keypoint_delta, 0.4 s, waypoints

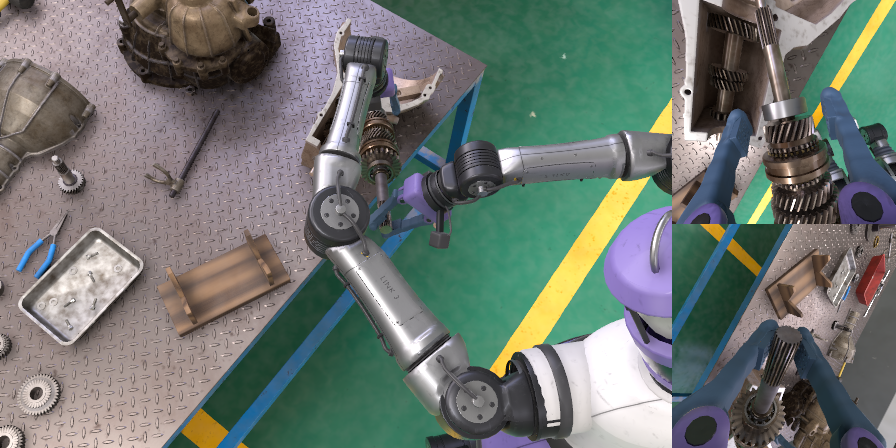R 53 1100 551, -69 72 -9, -72 -66 22, 13. L 48 1168 846, 10 98 18, 99 -11 7, 70. Camera 2168, -2 89 45, 100 3 0

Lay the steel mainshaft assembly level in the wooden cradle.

R503490498488492504508509498 L505535504499500501498499501
